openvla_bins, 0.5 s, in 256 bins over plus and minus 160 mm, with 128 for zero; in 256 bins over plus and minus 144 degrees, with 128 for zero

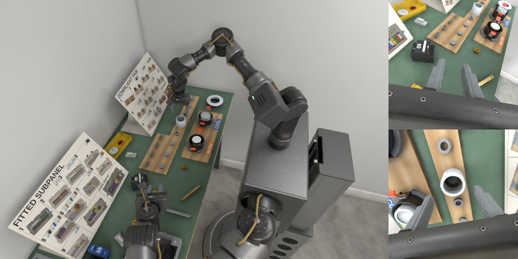R -77 -99 1331, 2 67 75, -96 -20 21, 73. L -153 230 955, -5 -26 96, 100 -6 3, 30. Base. Camera 1024, -2 -66 -75

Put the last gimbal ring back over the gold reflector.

129 147 149 128 128 128 169 128 128 128 128 128 128 69 128 128 128
